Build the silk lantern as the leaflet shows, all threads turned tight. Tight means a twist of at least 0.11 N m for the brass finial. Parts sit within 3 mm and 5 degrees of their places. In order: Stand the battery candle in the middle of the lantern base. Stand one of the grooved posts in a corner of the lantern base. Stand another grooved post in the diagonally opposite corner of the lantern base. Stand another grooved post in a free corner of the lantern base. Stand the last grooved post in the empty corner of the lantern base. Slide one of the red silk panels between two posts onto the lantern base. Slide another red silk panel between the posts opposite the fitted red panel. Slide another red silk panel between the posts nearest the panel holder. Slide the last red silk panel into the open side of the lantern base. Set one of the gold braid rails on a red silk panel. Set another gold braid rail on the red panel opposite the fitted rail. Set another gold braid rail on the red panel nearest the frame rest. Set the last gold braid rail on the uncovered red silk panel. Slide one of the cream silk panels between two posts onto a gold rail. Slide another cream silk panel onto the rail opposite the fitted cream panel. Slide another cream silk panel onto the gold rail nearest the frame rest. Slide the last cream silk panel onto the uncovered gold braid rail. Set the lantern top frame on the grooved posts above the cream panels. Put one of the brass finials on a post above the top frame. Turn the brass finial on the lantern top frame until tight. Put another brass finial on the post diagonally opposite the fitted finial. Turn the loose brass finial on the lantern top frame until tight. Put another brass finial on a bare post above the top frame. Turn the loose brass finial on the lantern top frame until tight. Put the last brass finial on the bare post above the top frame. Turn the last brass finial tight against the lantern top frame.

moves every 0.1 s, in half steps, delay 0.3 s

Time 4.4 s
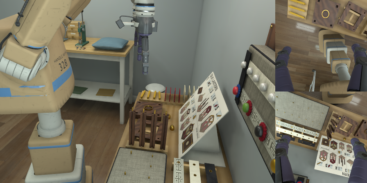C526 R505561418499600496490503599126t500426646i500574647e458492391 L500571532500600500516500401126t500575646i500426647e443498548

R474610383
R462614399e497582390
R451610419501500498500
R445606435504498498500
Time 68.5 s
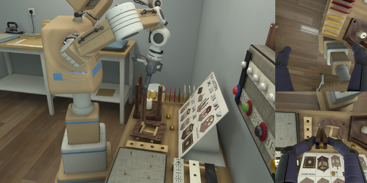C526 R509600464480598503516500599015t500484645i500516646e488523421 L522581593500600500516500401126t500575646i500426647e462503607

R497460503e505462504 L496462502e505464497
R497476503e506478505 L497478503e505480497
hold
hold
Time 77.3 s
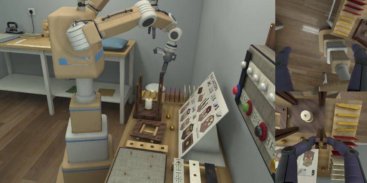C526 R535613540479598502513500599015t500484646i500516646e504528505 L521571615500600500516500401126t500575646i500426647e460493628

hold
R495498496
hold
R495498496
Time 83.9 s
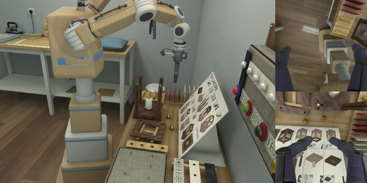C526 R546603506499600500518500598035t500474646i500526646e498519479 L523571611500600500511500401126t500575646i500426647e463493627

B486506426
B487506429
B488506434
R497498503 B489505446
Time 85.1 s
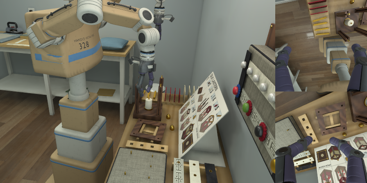C526 R508603465500600500556500583035t500474646i500526646e454519459 L529571570500600500470500405126t500575646i500426647e480494608

B514504429
B515504428
B514503431
B512503438
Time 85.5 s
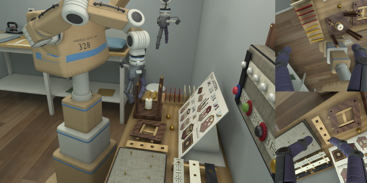C526 R495603448500600500570500571035t500474646i500526646e441519452 L534571548500600500454500411126t500575646i500426647e493493594

B509503452
B507502466
B504501484
hold
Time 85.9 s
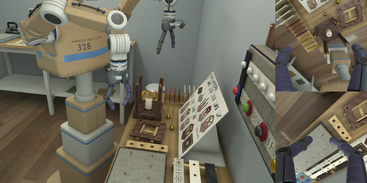C526 R480603434500600500582500558035t500474646i500526646e427519448 L536571525500600500439500421126t500575646i500426647e504493579

hold
hold
hold
hold
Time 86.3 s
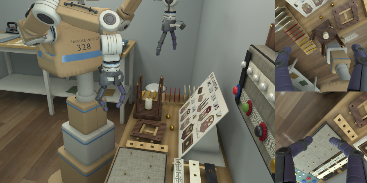C526 R477603433500600500583500556035t500474646i500526646e425519447 L536571522500600500436500423126t500575646i500426647e506493576

L501508511498490499500t500491500i500510500
L502522523498480499500t500488500i500512500e531512516
L504536535497468497500t500489500i500511500e550522527
L506546545498458496500t500492500i500510500e562530535
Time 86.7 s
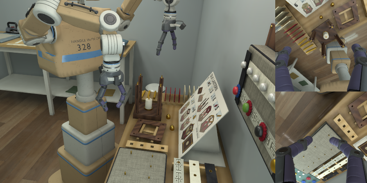C526 R477603432500600500583500556035t500474646i500526646e425519448 L536572522500600500438500421126t500573646i500428647e506493577

L508554552498450496500t500493500i500511500e566538540
L509558555500446494500t500494500i500511500e566544540
L507558553500446494500t500494500i500511500e554542536
L508556552501446493500t500494500i500511500e542536531
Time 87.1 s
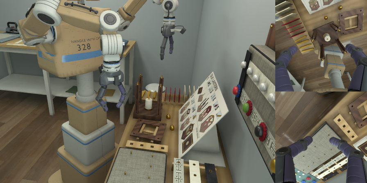C526 R477603433500600500583500556035t500474646i500526646e425519448 L538581531503600499463500407099t500559647i500443647e518499586

L507558553501446493500t500493500i500511500
L508558552501446493500t500492500i500511500
L508558552501446493500t500492500i500512500
L507560553501446493500t500492500i500512500
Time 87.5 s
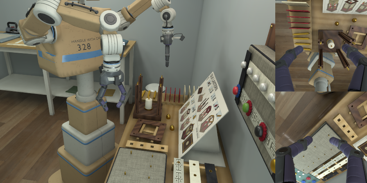C526 R477603433500600500583500556035t500474646i500526646e425519448 L540594541507600500501500400079t500551646i500456647e528506593

L508558552502446494500t500492500i500512500
L507560553502444494500t500492500i500513500
L508560552504444495500t500489500i500513500
L508558552504446495500t500488500i500513500e517534504
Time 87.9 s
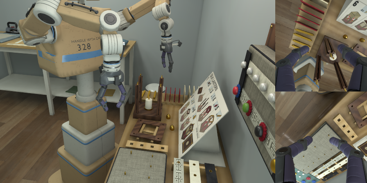C526 R477603433500600500583500556035t500474646i500526646e425519448 L543607552511599505539500408055t500541646i500469647e534513598

L510558553504446495500t500487500i500506500
L508558552504446495500t500487499i500506499
L510558550504446495500t500487499
L510558550505446497500t500497499i500508498e521558510
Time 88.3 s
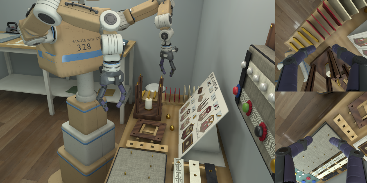C526 R478603433500600500583500556035t500474646i500526646e425519448 L545619563511599512571501430028t500528647i500483647e538521600

L508554543505450497500t500492496i500517493e519558511
L504552538505456497500t500498499i500503499e515548507
L502546525504462498500t500490497i500510495e508538491
L501542514504468498500t500501503i500491504
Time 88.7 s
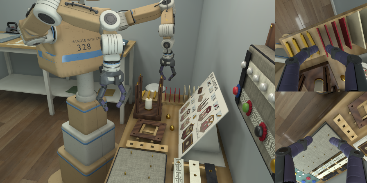C526 R478603433500600500583500556035t500474646i500526646e425519448 L547632573507598519592501461010t500518645i500491645e542532603

L499530504501482498500t500504502i500494503
L499522502500492497500t500503503i500491504
L497510500t500500501e503518497
L496502499500500500500t500498500
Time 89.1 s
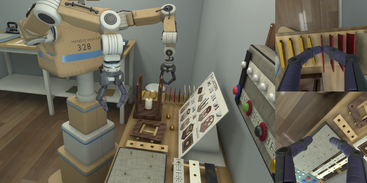C526 R478603433500600500583500556035t500474646i500526646e425519448 L548641577503597523599501483007t500514645i500491645e543538602

hold
L497496500
hold
hold
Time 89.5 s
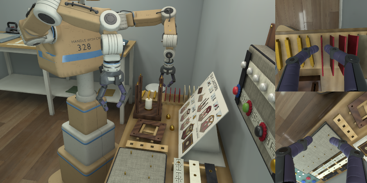C526 R478603433500600500583500556035t500474646i500526646e425519448 L548643577503597523599500484010t500514646i500487647e543541602

L496494502
hold
hold
L497496500
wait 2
L497504500
L500512500
L502518501
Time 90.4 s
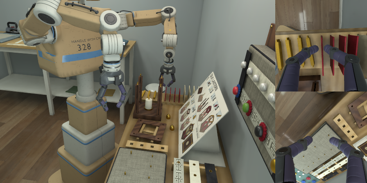C526 R478603433500600500583500556035t500474646i500526646e425519448 L548642577503597523599500484010t500514646i500487647e543540602

L499520502498500499500t500495500i500505500
L497518500
L497512500t500495500i500505500
L497504500t500495500i500506500
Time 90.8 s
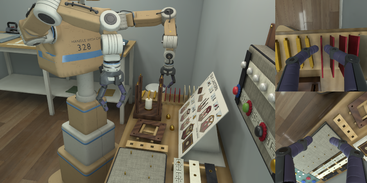C526 R478603433500600500583500556035t500474646i500526646e425519448 L548646577503597523599500484010t500514646i500487647e544543602

Lt500498499i500504498
Lt500494497i500511495
Lt500490494i500517490
Lt500488494i500518491
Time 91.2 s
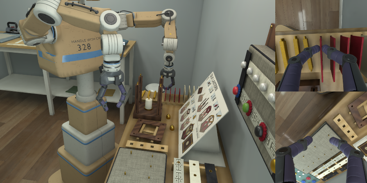C526 R478603433500600500583500556035t500474646i500526646e425519448 L548648577504597522599500484001t500509646i500491647e544544601

Lt500488494i500518491
L497478500
L497446500
L491410498
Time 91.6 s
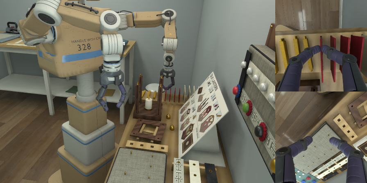C526 R478603433500600500583500556035t500474646i500526646e425519448 L548648577504597522599500484000t500508645i500493646e544544601

L478384492
L457374482e480418499
L433380471502498501500e468402476
L412392461e463406460
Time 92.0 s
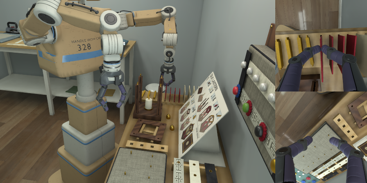C526 R478603433500600500583500556035t500474646i500526646e425519448 L547636576504598522599500484000t500508645i500493646e542535605

L400406454e455412448
L401414444502498501500e449422440
L405416432e445434435
L411416419e443446428
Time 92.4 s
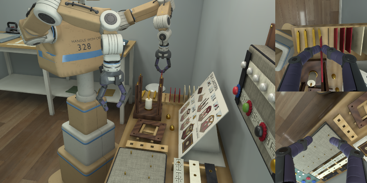C526 R477603433500600500583500556035t500474646i500526646e425519448 L534613570504598521599499484000t500508645i500493646e535516600

L422418410502498504500e429444426
L433430406e425452425
L445450411500498503500e433474427
L456484428e459498434
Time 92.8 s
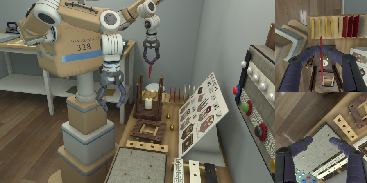C526 R477603433500600500583500556035t500474646i500526646e425519448 L516596555504597522599499485000t500508645i500493646e522502586

L469520453
L484544476
L494552492
L497538500
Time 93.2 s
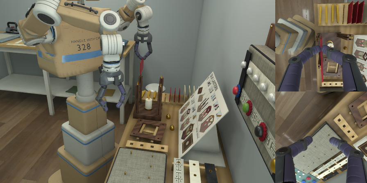C526 R477603432500600500583500556035t500474646i500526646e425519448 L505589538503597523599500486000t500508645i500493646e513500573

L499518504
hold
hold
hold
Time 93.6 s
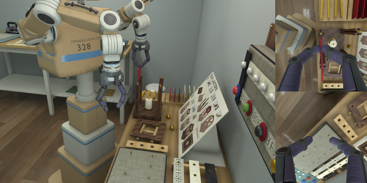C526 R477603433500600500583500556035t500474646i500526646e425519448 L504598536503597523599501486000t500508645i500493646e515505569

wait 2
L499498504
hold
L500498503
L500498503
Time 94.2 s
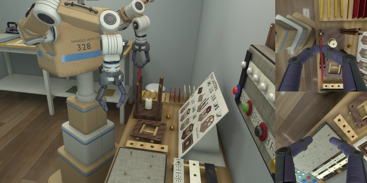C526 R477603433500600500583500556035t500474646i500526646e425519448 L504598536503597522599501486000t500508645i500493646e515505569

hold
hold
L499502504499498502500
L498504506497498503500
L498506506497498503500
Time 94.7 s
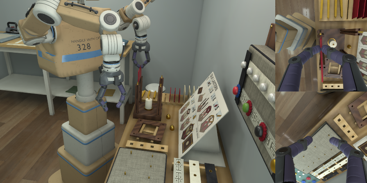C526 R477603433500600500583500556035t500474646i500526646e425519448 L504598536503597522599501486000t500508645i500493646e515505570

L499506504
L497508503
L497506503
L499506502
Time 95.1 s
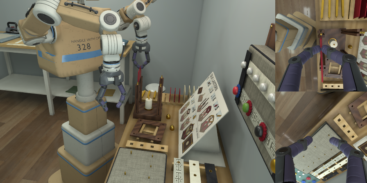C526 R477603433500600500583500556035t500474646i500526646e425519448 L504599537501598521599502487000t500508645i500493646e517506571

L500506503
hold
L497500503
hold
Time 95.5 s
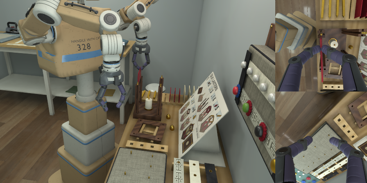C526 R477603433500600500583500556035t500474646i500526646e425519448 L504601537501598521599502487000t500508645i500493646e518507570

hold
L499522502
L500550503
L499576504
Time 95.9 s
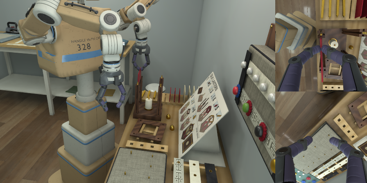C526 R477603433500600500583500556035t500474646i500526646e425519448 L504602537501598521599502487000t500508645i500493646e518507570

L497588503e514556468
L497594503e511562465
L499594502e512564468
L499592502
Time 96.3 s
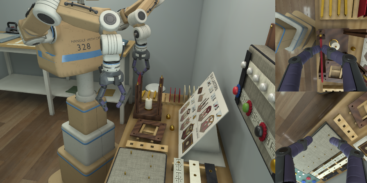C526 R477603433500600500583500556035t500474646i500526646e425519448 L504614537500598522599502487000t500508645i500493646e521516564

L499588502
L499568502
L499546504t500491496i500513494
L499522504t500497499i500505498
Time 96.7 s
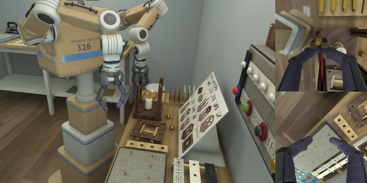C526 R477603433500600500583500556035t500474646i500526646e425519448 L504634537500598522599502487000t500508645i500493646e522530558

Lt500501500i500499500
Lt500503500i500497500
Lt500504500i500497500
hold
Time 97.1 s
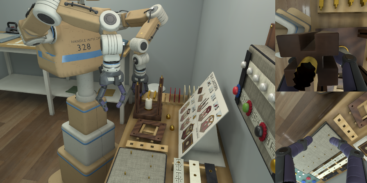C526 R477603433500600500583500556035t500474646i500526646e425519448 L504642537501598521599502487000t500509646i500492646e523535556

L499498502i500498500
Li500498500
Lt500501500i500498500
hold
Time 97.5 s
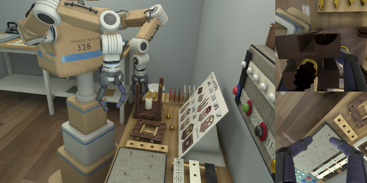C526 R477603433500600500583500556035t500474646i500526646e425519448 L504642537501598521599502487007t500513646i500489646e523535556

hold
Li500499500
hold
L499492502
L499464502
L499430502
L499396504500502500500
L502372507e489408541
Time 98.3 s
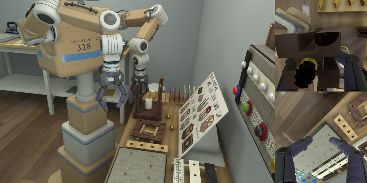C526 R477603433500600500583500556035t500474646i500526646e425519448 L504641537501598521599502487010t500514646i500487646e523533557

L512364513e484402552
L524368521501500498500
L544396538
L562426553
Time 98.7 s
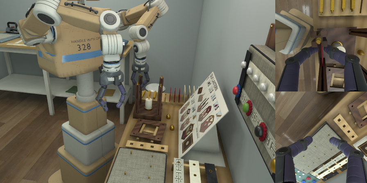C526 R477603433500600500583500556035t500474646i500526646e425519448 L505619537501598520599502486011t500514646i500487646e521516566

L585468567502502501500
L595504576
L598536579501502498500
L597554578
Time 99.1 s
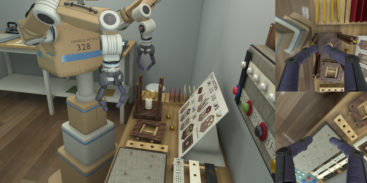C526 R477603433500600500583500556035t500474646i500526646e425519448 L515600545502598520599501486011t500514646i500487646e524506582

L594566575503502497500e548556549
L589574571e547568543
L582586567e544578538
L574596561501502496500e541590532
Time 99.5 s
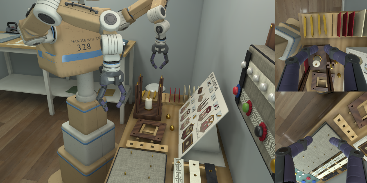C526 R478603433500600500583500556035t500474646i500526646e425519448 L536609560501598521599502485011t500514646i500487646e533514595

L553600543e531586516
L533600529e525586505
L515580513e515568495
L503558505e509554492
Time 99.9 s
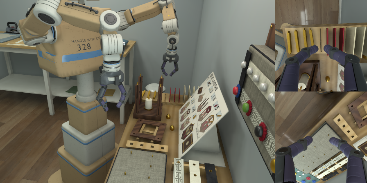C526 R478603433500600500583500556035t500474646i500526646e425519448 L552627573502598522599502484011t500514646i500487646e541530602

L497530500e505532494
hold
hold
hold
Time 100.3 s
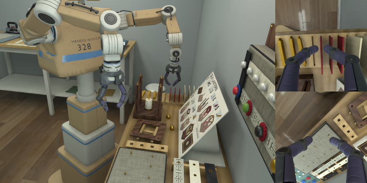C526 R478603433500600500583500556035t500474646i500526646e425519448 L556643576503598522599501484011t500514646i500486646e543541602

hold
hold
L496496499
L495496496
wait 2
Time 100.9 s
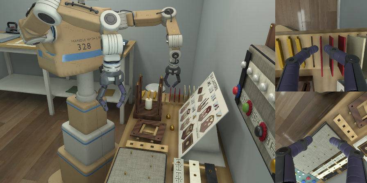C526 R478603433500600500583500556035t500474646i500526646e425519447 L556643576503598522599500484011t500514646i500486646e544541602

hold
L496504502
L497510503
L497518503
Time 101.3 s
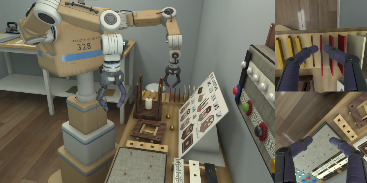C526 R478603433500600500583500556035t500474646i500526646e425519447 L555643575503598522599500484011t500514646i500486646e544541602

L497520500t500496500i500505500
L497516500
L497510500t500496500
Lt500496500i500505500
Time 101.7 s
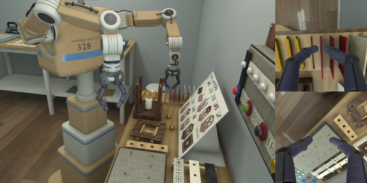C526 R478603433500600500583500556035t500474646i500526646e425519447 L555647576503598522599500484009t500513646i500487646e544544601

Lt500496500i500505500
Lt500498499i500505498
Lt500494496i500512494
L497492500t500489494i500518490
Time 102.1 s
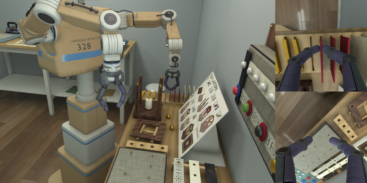C526 R478603433500600500583500556035t500474646i500526646e425519447 L555648576503598522599500484001t500509646i500491647e544545600

L497464500t500488494
L496430499i500517491
L495396490t500488495
L495376475e485430490
L493378447503498500500e477422454
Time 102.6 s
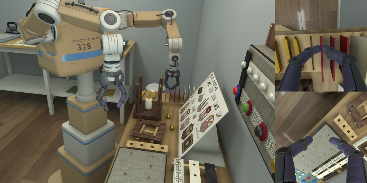C526 R478603433500600500583500556035t500474646i500526646e425519447 L556644576504598522599500484000t500508645i500493646e544541602

L489388420e465422420
L484402399e457430400
L475416394e448442395
L455420399500498500500e442448405
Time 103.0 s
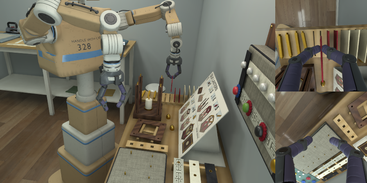C526 R478603433500600500583500556035t500474646i500526646e425519448 L555621568504598522599500484000t500508645i500493646e539525596

L439424408e435452419
L429430420e434456430
L427442435e437464441
L441466452e455482457
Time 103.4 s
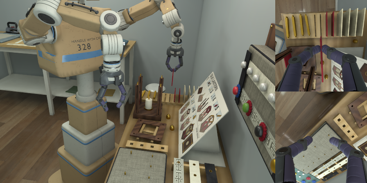C526 R478603433500600500583500556035t500474646i500526646e425519448 L549603547504597522599500485000t500508645i500493646e527513578

L459488468499498502500e473498467
L479514485
L491530498
L499522504
